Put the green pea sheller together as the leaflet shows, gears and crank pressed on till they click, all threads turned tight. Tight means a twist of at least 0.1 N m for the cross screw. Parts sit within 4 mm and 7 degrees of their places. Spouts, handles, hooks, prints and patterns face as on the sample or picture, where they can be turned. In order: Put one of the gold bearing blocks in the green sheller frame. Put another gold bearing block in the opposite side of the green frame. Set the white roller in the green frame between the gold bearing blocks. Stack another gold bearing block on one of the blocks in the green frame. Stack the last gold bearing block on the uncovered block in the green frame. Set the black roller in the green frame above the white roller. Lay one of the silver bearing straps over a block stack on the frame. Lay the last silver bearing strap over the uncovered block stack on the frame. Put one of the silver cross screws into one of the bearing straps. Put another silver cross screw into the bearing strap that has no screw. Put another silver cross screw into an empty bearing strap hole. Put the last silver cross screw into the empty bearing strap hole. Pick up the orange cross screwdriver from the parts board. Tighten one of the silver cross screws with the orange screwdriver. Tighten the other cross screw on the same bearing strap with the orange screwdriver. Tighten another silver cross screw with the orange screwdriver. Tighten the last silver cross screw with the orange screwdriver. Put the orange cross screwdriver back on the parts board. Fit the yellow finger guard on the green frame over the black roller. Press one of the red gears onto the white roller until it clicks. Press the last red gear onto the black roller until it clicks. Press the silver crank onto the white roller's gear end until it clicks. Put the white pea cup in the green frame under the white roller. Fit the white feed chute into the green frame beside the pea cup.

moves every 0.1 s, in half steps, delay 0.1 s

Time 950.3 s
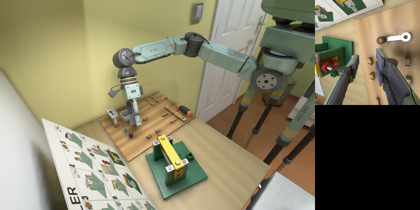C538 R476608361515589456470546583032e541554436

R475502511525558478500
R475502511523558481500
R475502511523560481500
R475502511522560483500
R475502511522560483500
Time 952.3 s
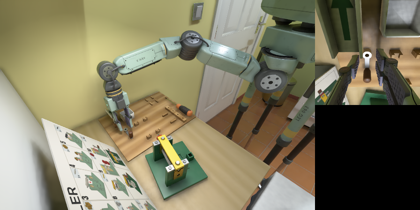C538 R461623367515597481579500561032e534552417

R501518498
R500506500
hold
R500500500500500500468
hold
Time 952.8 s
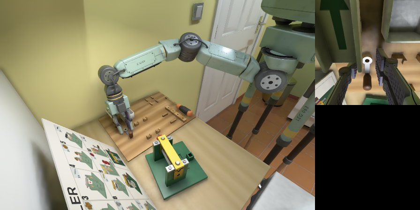C538 R461625367515597481579500561031e533553417

hold
hold
hold
hold
hold
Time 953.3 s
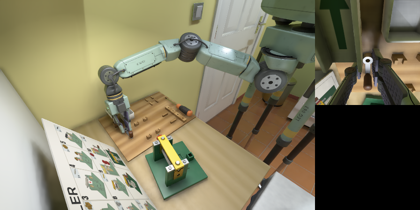C538 R462625366515597481579500561017e533553417

hold
hold
hold
R500480500
R502460501499496502500
R508448498491480507500
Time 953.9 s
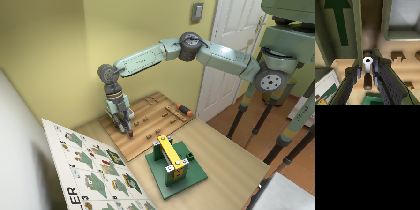C538 R462621366514597481579500562017e534551417

R516450493481460512500
R521464492476446516500
R527480490475440518500e517498545
R528488489473436519500e516508544
R526488488473436519500
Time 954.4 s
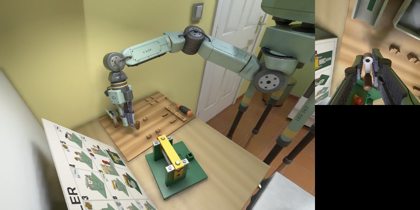C538 R468612364512594467537526589017e539549428

R525488489472436520500
R527488490471436522500
R528488489471438525500
R528488489469440528500
R528488489466442529500
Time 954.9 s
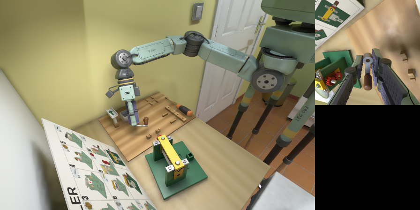C538 R476608360516585449468553579017e542557439

R527488490465444531500
R525488489466446533500
R528488489462448536500
R528488489460450536500
R525486489459452538500
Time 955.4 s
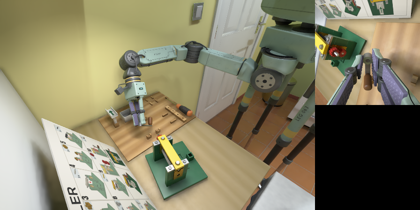C538 R483605358518571432424554536017e546573449

R525486489457454537500
R528488489457456537500
R527488490457458537500
R527488490456458539500
R525490489456458539500
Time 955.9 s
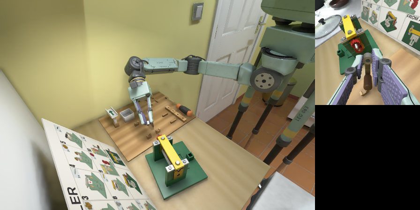C538 R490601355528548417405524482017e549593450

R525496489458460535500
R520518486468472523500
R514538485478488506500
R512532479481496496500
R510518476482500491500
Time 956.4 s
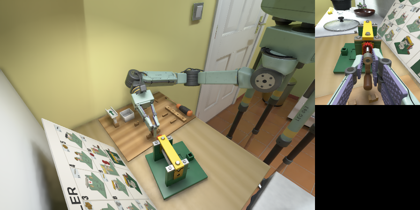C538 R495606351539529412409500460017e550609444

R506506482487500495500
R503502495
R502500501500500500500
hold
hold
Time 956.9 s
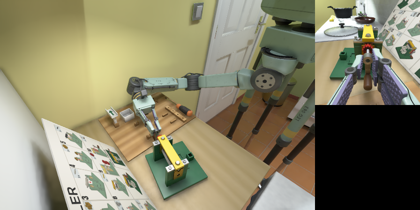C538 R496607349539523411408500460017e551613443

R501500498
R502500497498500499500
R504500493e501498503
R503500490
R503500490
R504500489
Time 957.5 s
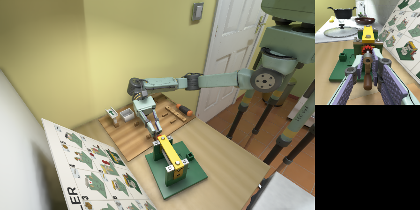C538 R497607347539522411408500460017e551612443

R506500490
R506500490
R503500490
R503500490
R504500489
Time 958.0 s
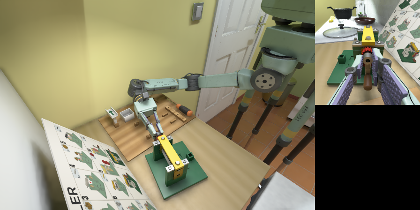C538 R498607344539522411408500460017e551613442

R504498489
R504498493
R503500495
R500500500
hold
hold
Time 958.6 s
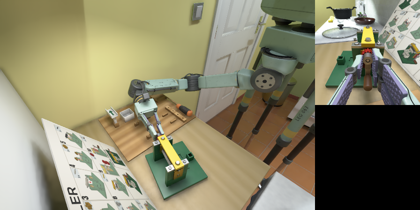C538 R498607343539522411408500460017e550613442

hold
hold
hold
R500500504
R497500510
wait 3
R500500500
R502500497
hold
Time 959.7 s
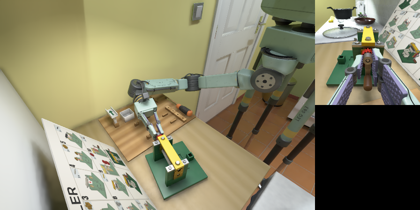C538 R498607344539522411408500460017e551613442

R501500498500500500511
hold
hold
hold
hold
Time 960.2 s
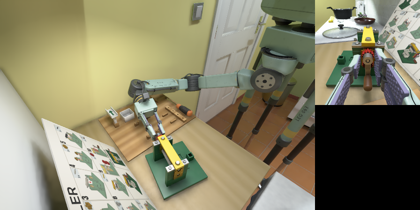C538 R498607343539522411408500460028e551613442

hold
R494498515506500501500
R487498530513500505500
R482494538531502514500
R479494539547504519487
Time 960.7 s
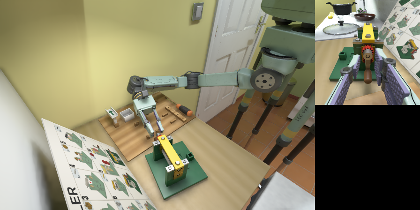C538 R496607349537534414408501460028e549606445

R471492541552518510500
R463496543549534499500
R459498545546542493500
R458496543543546491500
R457496542543548491500
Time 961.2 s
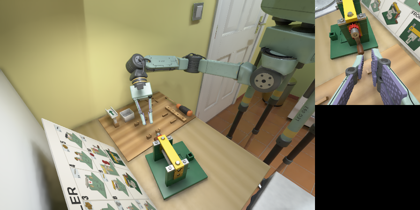C538 R486606361515571431401514493015e549583452

R458498543544548489500
R457498544544548489500
R457496544543548491500
R460496544543546491500
R460496544543546491500
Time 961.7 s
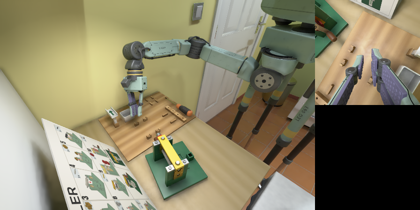C538 R474605373499593462411517543015e548560448

R458496543543548491500
R461498542543546491500
R467512536537540492500
R475528527526530495500
R486538515515516498500
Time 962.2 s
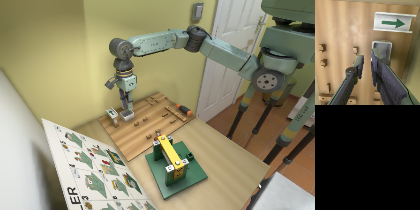C538 R465607383500600497436502577015e541550434

R497538505
R501524498
R500510500500500500500
hold
hold
R500514500
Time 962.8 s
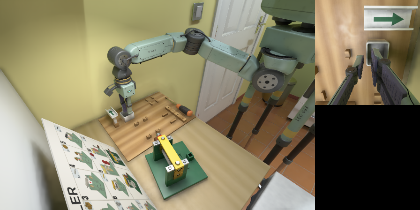C538 R464613384500600500438500579015e540552433

R499530497
R498536499
R498530499
R500518500
hold
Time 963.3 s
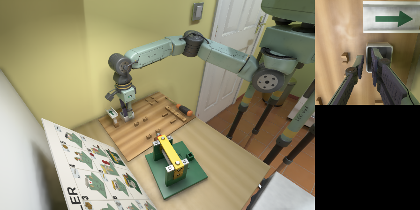C538 R464620384500600500438500579015e540555433

hold
R500498500500500500485
hold
hold
hold
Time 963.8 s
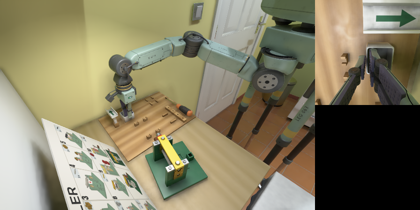C538 R464620384500600500438500579003e540555433

hold
hold
hold
hold
R500482500
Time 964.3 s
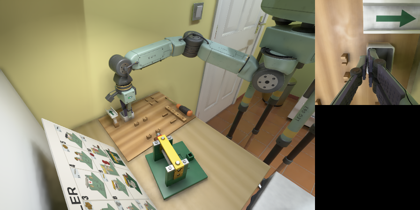C538 R464620384500600500438500579002e540555433

R501458498
R510436492500494500500
R521422480500488500500
R540430464501476498500
R558448446501464498500
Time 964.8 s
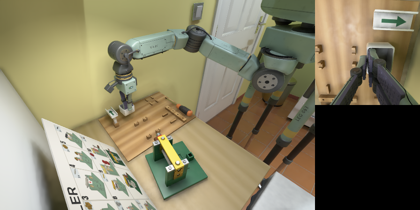C538 R471602378500600500428500569002e542547433

R566464437500458500500e505490503
R570470433501454498500e502502504
R569474434501454498500
R570474433499456497500
R573474432499456497500
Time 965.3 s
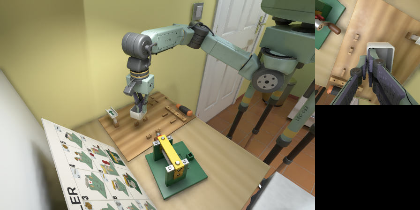C538 R488594361500600501407499537002e543544432

R573474432500454500500
R570474433500454500500
R569474434501456498500
R571472431499454497500
R570474433499454497500
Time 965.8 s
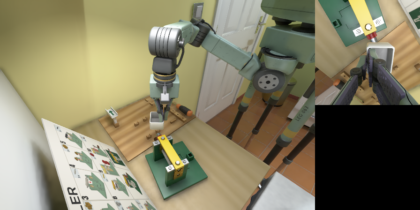C538 R508587342499600501400500493002e541540424

R569482434501456498500
R568494436500458500500
R552530452500468500500
R531566472498480499500
R513588487
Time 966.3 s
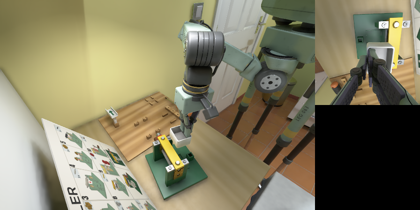C538 R523592328499600501408500461002e537542415

R502592497498498499500
R498584499
R497572501
R496552500
R494538499
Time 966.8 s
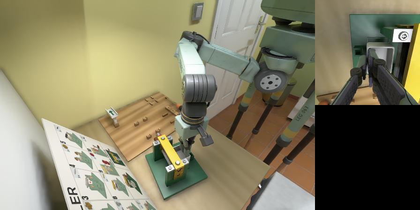C538 R523613327500600501408500460002e534552416

R497522498
hold
hold
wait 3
R498502499
R498504499
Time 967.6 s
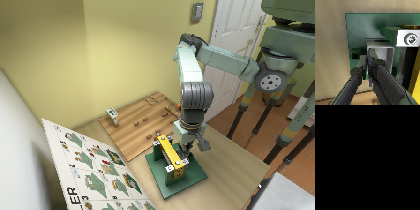C538 R522616327500600501408500460002e533553416

R501508498
R501510498
R500512500
R500510500
R500506500
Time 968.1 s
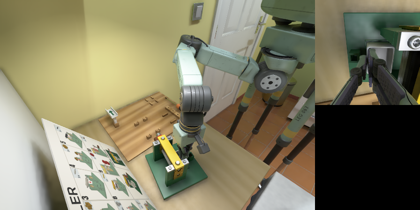C538 R522618326500600501408500460002e533554416

hold
R500502500
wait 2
R500502500503500499510
R500502500503500499507
R500502500500500500500
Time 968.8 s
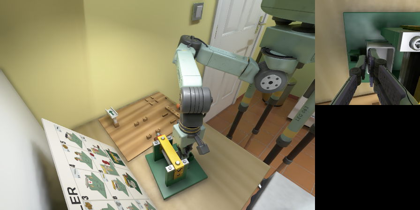C538 R522619326500600501408501460012e533554415

hold
hold
hold
R500478500
R502454501
R510430503
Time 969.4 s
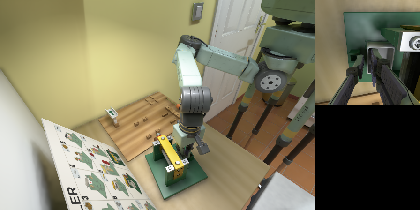C538 R522615326500600501408501460013e533552416

R515412509500500500529
R506406513500498500500
R489416519
R454450533501496498500
R422484549498492499500
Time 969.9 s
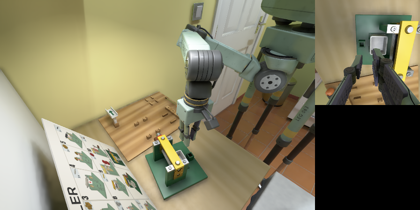C538 R520592332500600501409500458031e537544419

R409502555498492499500
R409504555500492500500
R408504557500492500500
R411502556500492500500
R407502559500490500500
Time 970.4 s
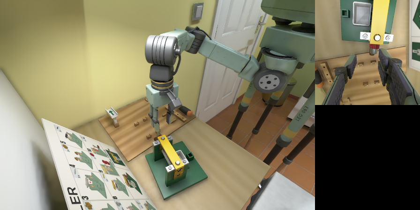C538 R498593346501600499412501452042e538549425

R409502555499490502500
R409502555499492502500
R408502557499492502500
R406504556499492502500
R407504554499492502500
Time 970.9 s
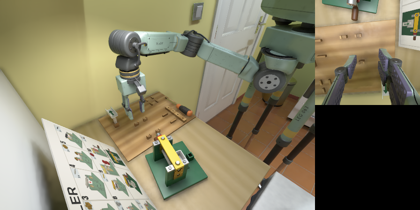C538 R470593363502600498417500444042e535553422

R410502553499490502500
R414504551500492500500
R425518544500494500500
R445532530501494503500
R469540517
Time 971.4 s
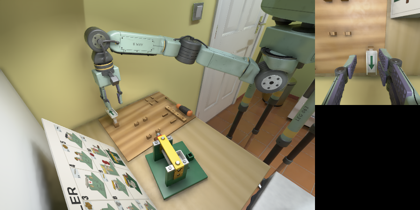C538 R450596376504600496421501439042e530556407

R488538505
R497524501
hold
hold
hold
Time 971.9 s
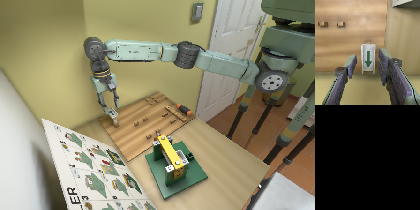C538 R448602377502600497422500438042e530559408

hold
R498516496498500499500
R499530495
R499536497
R500530500
